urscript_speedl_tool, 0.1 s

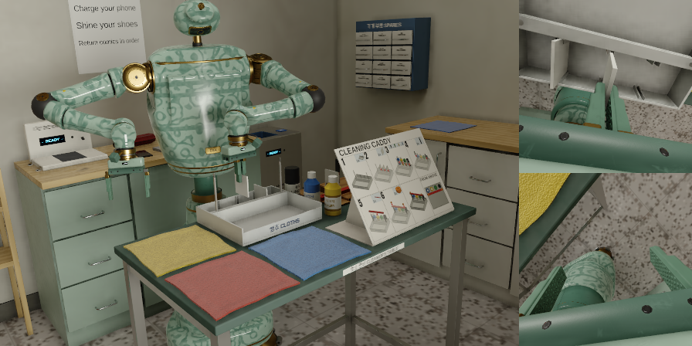R -455 496 1548, 2 99 -16, -100 0 -9, 110. L -87 479 1621, 1 100 0, -80 1 -60, 4. Base. Camera 610, -1 27 96, 100 5 0

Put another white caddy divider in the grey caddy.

speedl(in_tool([0.000, 0.000, 0.000, 0.00, 0.00, 0.00]), a=5) # right
rq_move(0) # right
speedl(in_tool([-0.011, 0.002, 0.005, 0.00, 0.00, 0.00]), a=5) # left
rq_move(255) # left
set_base([0.000, 0.000, 0.00])
